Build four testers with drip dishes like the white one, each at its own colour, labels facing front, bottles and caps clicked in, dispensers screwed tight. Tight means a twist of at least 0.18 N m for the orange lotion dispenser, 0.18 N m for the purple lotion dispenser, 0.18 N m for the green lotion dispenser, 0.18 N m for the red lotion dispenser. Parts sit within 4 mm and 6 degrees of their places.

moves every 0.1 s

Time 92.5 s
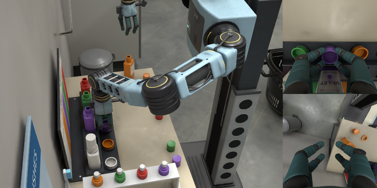C541 R482699593500600500544500410028t519478631i519522631m481522631r481478631e530644653 L461738480500600500519500402021t519519630i519482631m481482630r481518631e511656429

L501506499t499495499i501511496m501508498r501488496
Lt499497499i501509497m501506498r501491497
Li501509497m501506498
Li501509497m501506498r501491497
Lt500496499i501509497m501506498r501491497
L501500500
L501501500
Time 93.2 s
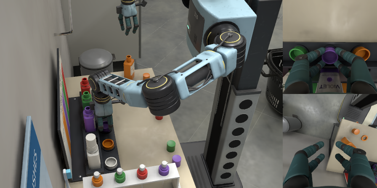C541 R482699593500600500544500410028t519478631i519522631m481522631r481478631e530644653 L461740480500600500519500402022t519519630i519482631m481482630r481518631e511656429

L501502500
L501503500
L501504500
L501504500
L501503499
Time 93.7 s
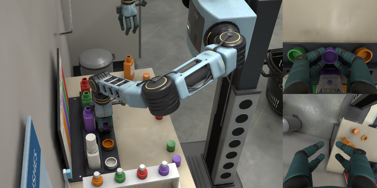C541 R482699593500600500544500410028t519478631i519522631m481522631r481478631e530644653 L461741481500600500518500402022t519519630i519482631m481482630r481518631e511657430

L501502499
hold
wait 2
L501499500t500498499i500505498m500503499r500495498
Lt500499500i500500499m500499500r500499500
L501498500t500502500i500498500m500498500r500502500
